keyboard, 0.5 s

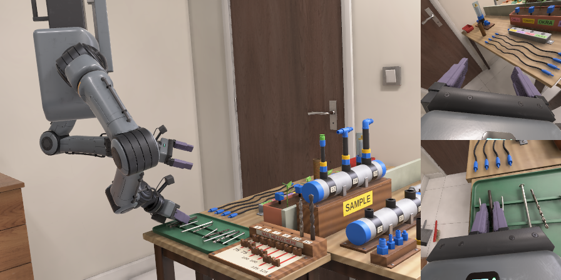R -126 486 1480, 58 60 56, 69 0 -72, 15. L -106 337 1776, 92 35 17, -3 50 -87, 94. Base. Camera 1294, -1 15 99, 100 7 0

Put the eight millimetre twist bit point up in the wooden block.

R> d3 f4 w3
